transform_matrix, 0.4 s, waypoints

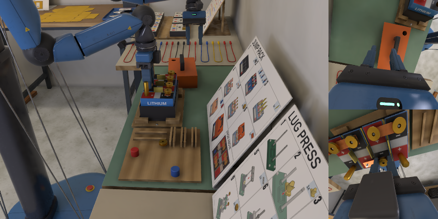R 450 -72 116, 1 -1 -100, -21 -98 1, 24. L 636 218 160, -2 -41 -91, -100 4 0, 40. Base. Camera 513 -1028 570, -1 86 -51, 100 -1 -4
right matrix: 0.979 -0.206 0.006 0.450 -0.206 -0.979 -0.007 -0.072 0.007 0.006 -1.000 0.116; gripper: 0.024
left matrix: -0.033 -0.999 -0.017 0.636 -0.913 0.037 -0.407 0.218 0.407 0.002 -0.913 0.160; gripper: 0.040
base: 0.000 0.000 0.000

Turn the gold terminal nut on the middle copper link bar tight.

right matrix: 0.467 -0.884 0.001 0.449 -0.884 -0.467 -0.005 -0.072 0.005 0.002 -1.000 0.117; gripper: 0.013
